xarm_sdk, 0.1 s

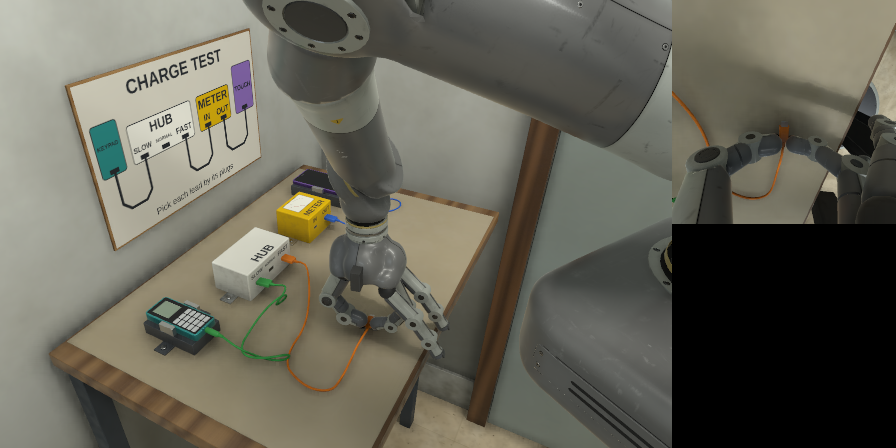R 426 140 20, -4 -3 -100, -75 -66 5, 4, tips 0 -15 158, 30 112 166, 0 13 160, -30 112 167. Base. Camera -57 481 591, 73 -42 -54, -51 -86 0
arm.set_servo_cartesian([426.3, 140.0, 19.7, 177.1, 0.3, -48.5])
arm.set_gripper_position(22)
arm.move_thumb(0.0, -14.7, 157.9)
arm.move_index(30.3, 112.4, 166.2)
arm.move_middle(0.0, 12.6, 159.9)
arm.move_ring(-30.3, 112.3, 166.6)
base.move(0.0, 0.0, 0.0)

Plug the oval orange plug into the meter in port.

arm.set_servo_cartesian([426.1, 139.9, 25.9, 177.0, 0.3, -48.5])
arm.set_gripper_position(0)
arm.move_thumb(0.0, -6.7, 153.9)
arm.move_index(30.3, 109.5, 168.4)
arm.move_middle(0.0, 0.1, 153.4)
arm.move_ring(-30.3, 109.7, 168.1)
base.move(0.2, 0.0, 0.0)
